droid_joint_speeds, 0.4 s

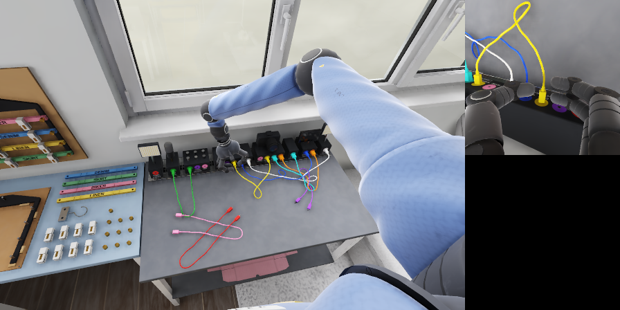R joints 81 20 -122 72 -69 -3 56, 809 -206 65, -9 -30 -95, 1 95 -30, 26, tips 0 -24 158, 15 23 160, -15 26 160. Torso joints 892. Base. Head -16 49. Camera 135 41 961, 63 -21 -75, -28 -96 4

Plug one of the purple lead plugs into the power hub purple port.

[0.15, 0.26, -0.07, 0.66, 0.11, -0.30, -0.31, 0.84, 0.000, 0.000, 0.000, 0.000, 0.000, 0.000, 0.000, -0.003, -0.001, 0.001, 0.000, 0.000, 0.000, 0.00, 0.00]
